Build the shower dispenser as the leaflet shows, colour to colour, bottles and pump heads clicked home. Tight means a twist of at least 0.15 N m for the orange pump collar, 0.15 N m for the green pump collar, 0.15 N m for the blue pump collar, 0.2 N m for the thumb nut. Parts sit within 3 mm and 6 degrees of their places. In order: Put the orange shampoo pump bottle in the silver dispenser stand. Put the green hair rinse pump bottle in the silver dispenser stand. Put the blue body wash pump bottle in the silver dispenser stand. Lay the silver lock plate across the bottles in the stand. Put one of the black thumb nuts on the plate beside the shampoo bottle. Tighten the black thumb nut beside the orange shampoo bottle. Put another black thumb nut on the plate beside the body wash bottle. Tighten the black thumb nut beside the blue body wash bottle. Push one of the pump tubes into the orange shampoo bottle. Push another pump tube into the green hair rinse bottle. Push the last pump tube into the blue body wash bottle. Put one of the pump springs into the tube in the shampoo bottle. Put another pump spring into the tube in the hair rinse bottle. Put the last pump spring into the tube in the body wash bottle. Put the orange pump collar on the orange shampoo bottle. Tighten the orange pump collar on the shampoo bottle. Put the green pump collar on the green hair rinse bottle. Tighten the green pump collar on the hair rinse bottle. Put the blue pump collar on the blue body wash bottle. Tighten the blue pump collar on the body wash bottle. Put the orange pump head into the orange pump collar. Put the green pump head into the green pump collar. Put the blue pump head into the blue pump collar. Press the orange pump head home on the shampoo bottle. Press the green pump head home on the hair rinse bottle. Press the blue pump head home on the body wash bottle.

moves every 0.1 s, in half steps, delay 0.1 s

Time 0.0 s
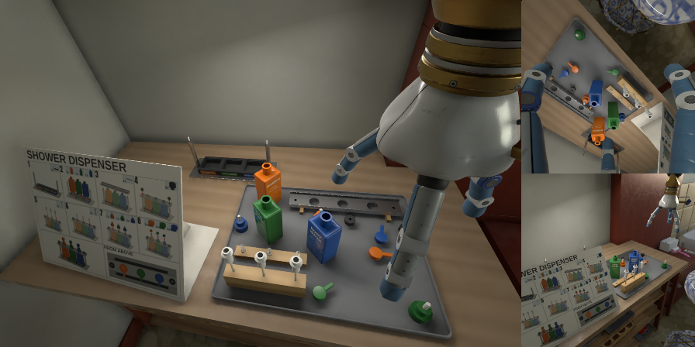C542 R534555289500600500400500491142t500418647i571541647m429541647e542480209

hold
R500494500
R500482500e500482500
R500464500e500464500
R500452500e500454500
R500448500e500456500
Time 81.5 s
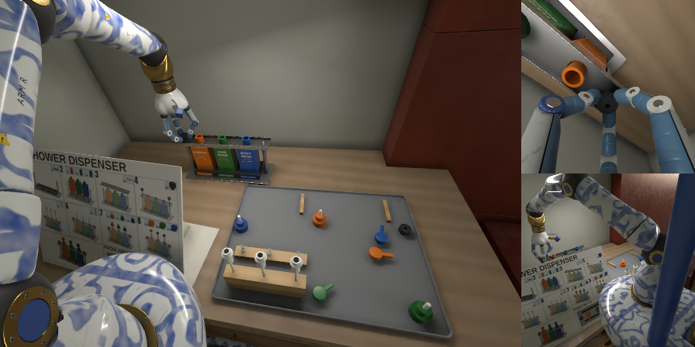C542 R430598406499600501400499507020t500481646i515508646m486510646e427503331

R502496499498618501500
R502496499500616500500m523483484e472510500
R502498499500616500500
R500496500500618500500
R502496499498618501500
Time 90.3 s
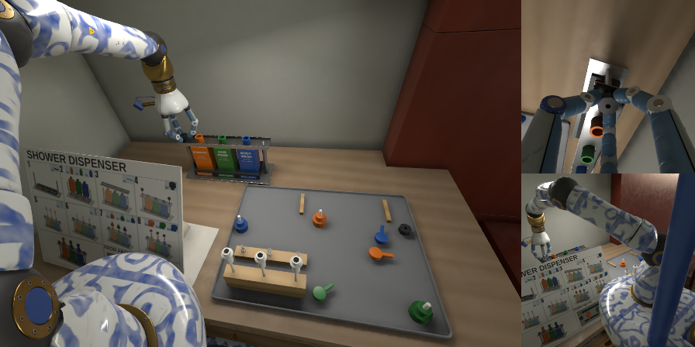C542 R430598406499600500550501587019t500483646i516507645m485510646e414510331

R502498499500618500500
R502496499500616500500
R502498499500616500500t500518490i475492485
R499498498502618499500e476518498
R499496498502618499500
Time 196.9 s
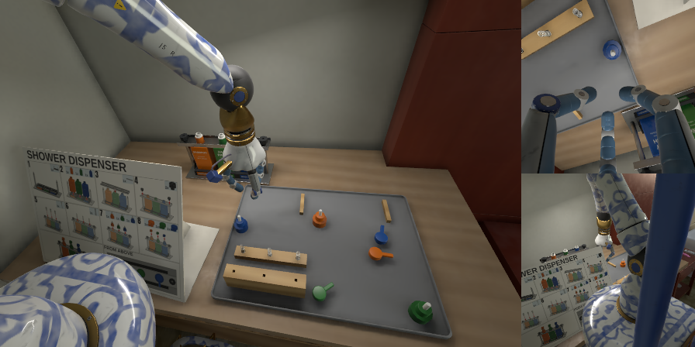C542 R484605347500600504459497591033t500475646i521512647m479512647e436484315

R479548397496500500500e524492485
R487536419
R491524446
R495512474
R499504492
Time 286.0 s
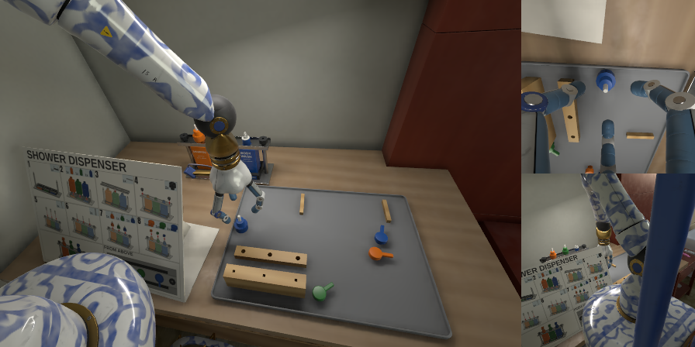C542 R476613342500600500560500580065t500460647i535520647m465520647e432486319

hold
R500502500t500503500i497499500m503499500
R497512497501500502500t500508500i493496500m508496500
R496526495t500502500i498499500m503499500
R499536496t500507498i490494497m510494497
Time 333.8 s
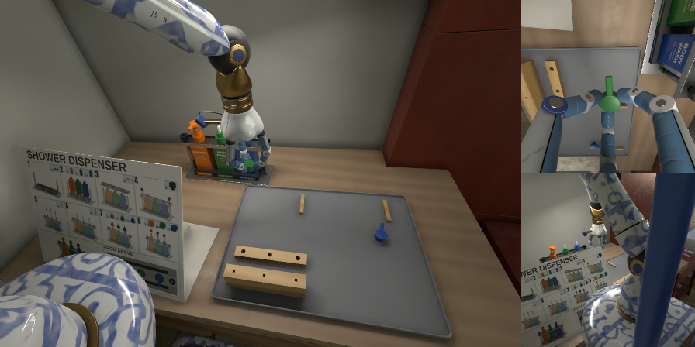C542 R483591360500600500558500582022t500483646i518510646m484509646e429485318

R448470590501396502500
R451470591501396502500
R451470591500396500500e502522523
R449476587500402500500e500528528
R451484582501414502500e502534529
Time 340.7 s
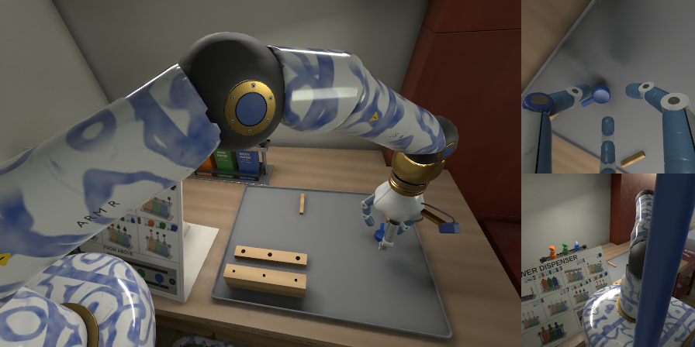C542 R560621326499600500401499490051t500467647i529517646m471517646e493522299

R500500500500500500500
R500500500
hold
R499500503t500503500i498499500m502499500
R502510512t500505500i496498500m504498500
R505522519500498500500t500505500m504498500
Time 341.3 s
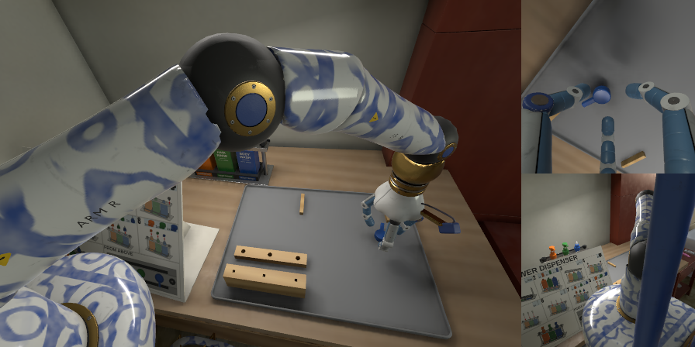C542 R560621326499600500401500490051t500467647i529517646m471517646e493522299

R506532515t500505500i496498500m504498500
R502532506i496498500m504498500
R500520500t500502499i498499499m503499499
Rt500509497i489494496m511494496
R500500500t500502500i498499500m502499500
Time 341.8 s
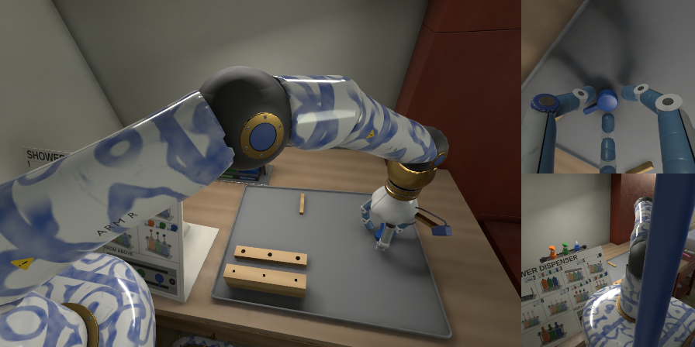C542 R561628329499600500401499489038t500474646i523514646m477514646e494529300

Rt500507498i492495497m508495497
Rt500496501i504502502m496502502
Rt500500501i502501502m499501502
Rt500500501i501500501m499500501
Rt500506498i493496497m507496497
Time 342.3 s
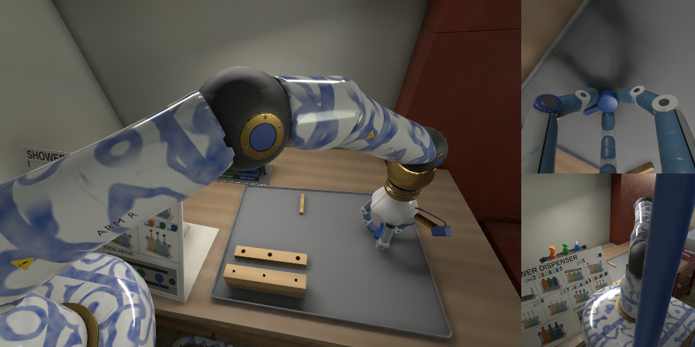C542 R561628329500600500401500489030t500477646i520511646m480512646e494529300

Rt500501500i499500500m501499500
Rt500503501i501501501
Rt500501500i498499500m502499500
Rt500506497i491495496m509495496
Rt500509495i487492493m513492493
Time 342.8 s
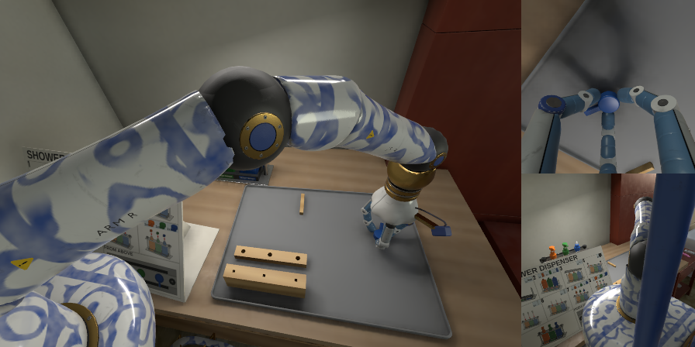C542 R561628329500600500401500489026t500481646i519511646m482511646e494529300

R500498500i488493494
R500486500
R500474500i489494495
R500470500
R500474500
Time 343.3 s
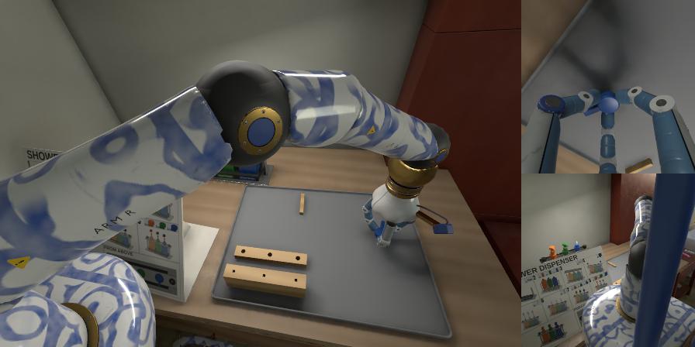C542 R561625329500600500401500489022t500482645i517509645m483509645e494527300

R500482500
hold
hold
hold
hold
R487494511500514500500
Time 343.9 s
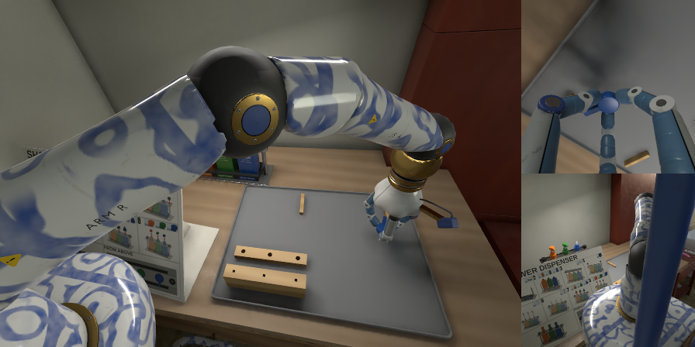C542 R561621329500600500401500489022t500482645i517509645m483509645e493525300

R472484523499530498500
R451470540499552498500
R433460555500570500500e445446548
R418452567500586500500
R408448575500596500500
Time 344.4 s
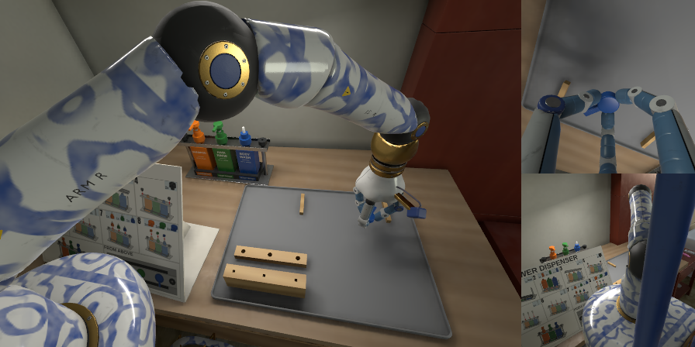C542 R554617335500600500401500517022t500482645i517509645m483509645e486516306

R404446576500602500500
R405444578500602500500
R403444579501602502500
R403446579501602502500
R405446578501602502500e413484541
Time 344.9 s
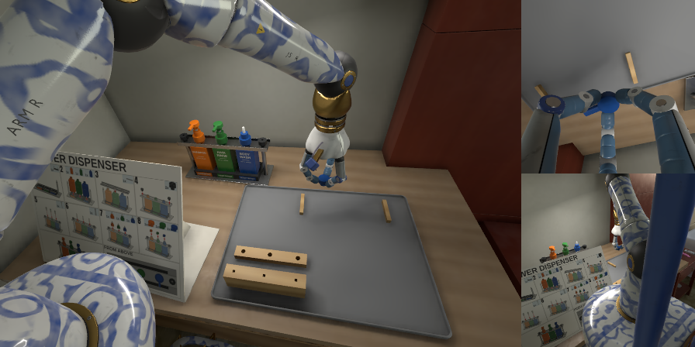C542 R527602357501600501458500591022t500482645i517509645m483509645e465503319

R403446579500600500500
R403446579500600500500
R404446576501602502500
R406448575501602502500
R408452573500598500500
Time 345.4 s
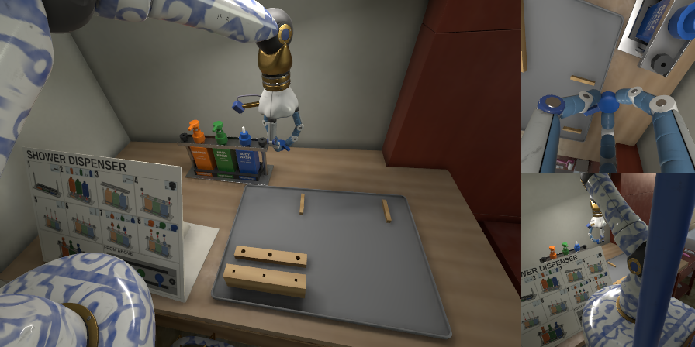C542 R505590375501600500539499592022t500482645i517509645m483509645e443499328

R414466568500586500500
R428480559502572499500
R446496544502548499500
R462506531501524502500
R480506516501508502500
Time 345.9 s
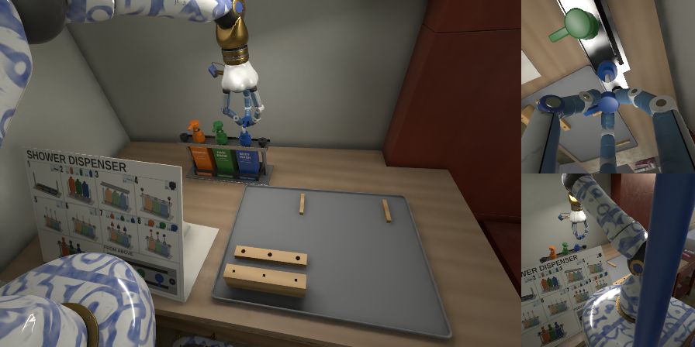C542 R482581393502600500593499537022t500482645i517509645m483509645e430503333

hold
hold
Ri489493495m511492495
R500500500
hold
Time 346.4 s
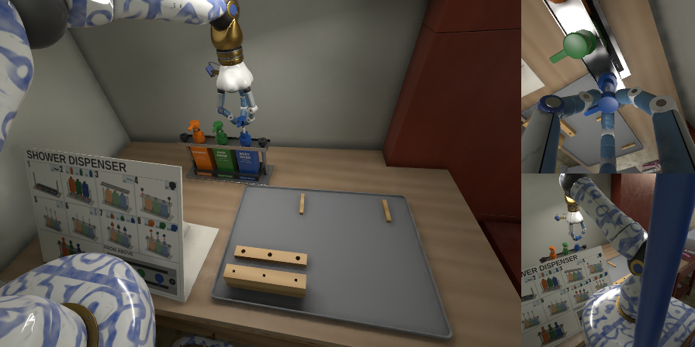C542 R480582395501600500594499533022t500482645i517509645m483509645e429504333

R500502500t500512494i485491491m516490490
R501508497501498502500t500513494i484490490m517490489
R501514497e497506503
R501516497m517490490
R500512500
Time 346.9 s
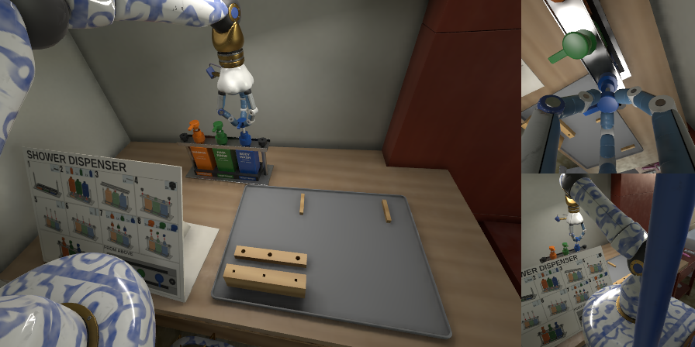C542 R480583395500600500594500534021t500481645i516508645m484508645e429504334

hold
hold
R500504500
hold
R500508500t500517492i480489488m520488488
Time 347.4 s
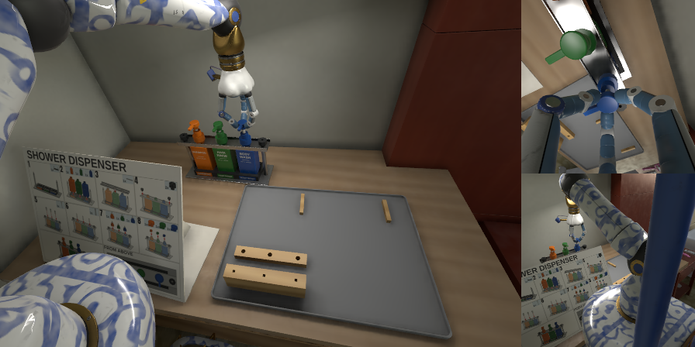C542 R480584395500600500594500534021t500481645i516508644m484508645e429505334

R500516500t500517491i479489487m521487487
R500524500
R500528500
R500528500t500517491
Ri479489487m523489486
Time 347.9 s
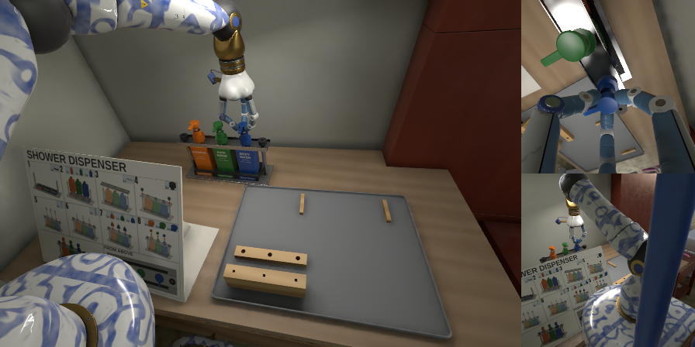C542 R480587395500600501594500534021t500481645i516508644m483508645e429506334

hold
hold
R500512500498498501500
R500506500498496501500
R500500500500496500500
R500496500500496500500
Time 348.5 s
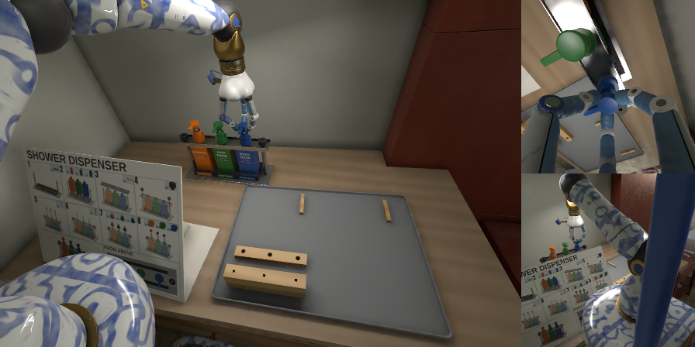C542 R480587395500600500594500535021t500482645i516509644m483508644e429506334

hold
hold
R500496500t500513494i484491491m517491490
Rt500504498i494497497m506497497
R500496500t500499500i501500500m499500500
Rt500499500i501501500m499500500
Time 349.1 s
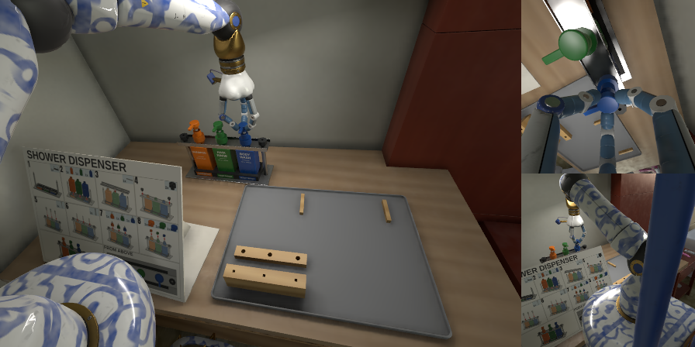C542 R480586395500600500593500537022t500481645i516509644m483509645e429505334

Rt500499500i501501500m499501500
R500496500t500499500
R500488500
R500480500
R500474500m499500500
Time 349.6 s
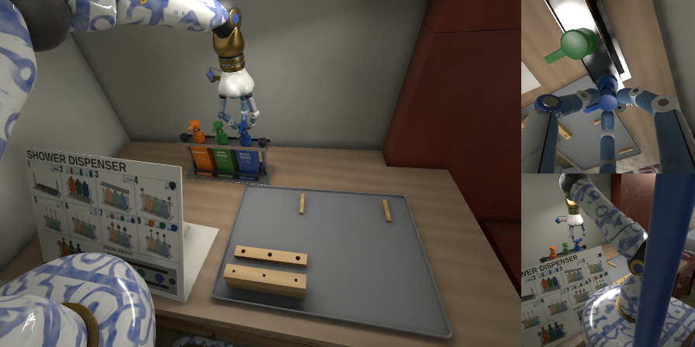C542 R480584395500600500593500537026t500479645i518510645m481510645e429505334

R500476500t500498501i502501501m498502501
R500484500t500497501i503502501m497502501
Rt500496501i504502502
R500500500m498502501
Ri502501501
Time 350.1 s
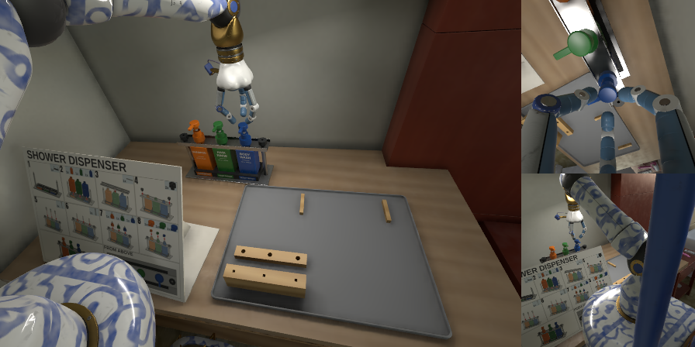C542 R480580395500600500593500537034t500475646i521512646m478512646e429503333

hold
Ri501501500
R494500500500490500500t500504500i496498500m504498500
R484500504500474500500
R469498507500452500500t500504500i496498500m504497500
R453498511500426500500t500504500i496498500m504497500
R441498513500410500500t500504500i496498500m504497500e476486494
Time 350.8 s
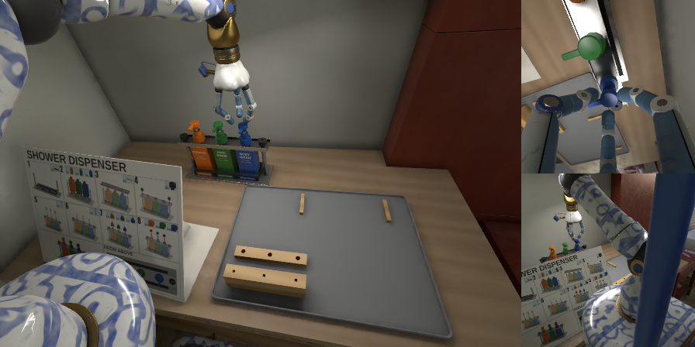C542 R478581396500600500587500548028t500478646i519511647m481511647e428502332

R437500515498404501500t500504500i496498500m505498500
R435500514498400501500t500504500i496497500m505498500
R437500513500400500500t500504500i496497500m505498500
R437498515500400500500t500504500i496497500m505497500
R437498515500402500500t500504500i495498500m504497500
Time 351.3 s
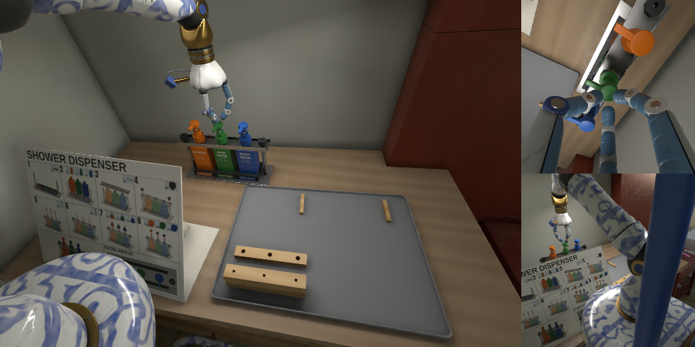C542 R460580400500600500514500599014t500485646i513507647m488508647e423498330

R439500514498404501500t500504500i496498500
R441498513498408501500t500503498i495497497m505497497e487498499
R451500512500424500500t500510495i487492492m514492492e487500499
R467504508500448500500t500501500i497499499m503498499
R484504504501472502500t500501500i498499499m502499499
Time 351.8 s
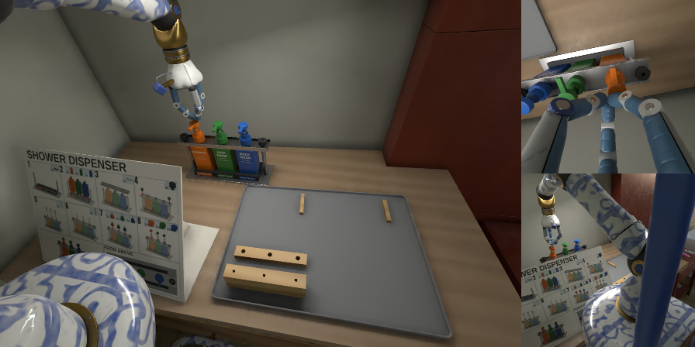C542 R445580403500600500436500577000t500491645i507503645m494503645e420496329

R494502502
Rt500500501i501501501m498502501
hold
Rm499501501
hold
R501500497
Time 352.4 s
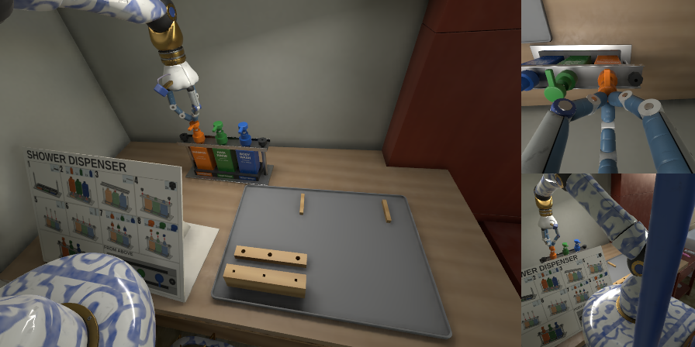C542 R443581404499600500427499569003t500490647i508504647m492505647e420497329

hold
hold
hold
R499508498
R499516496499500498500
R499520498
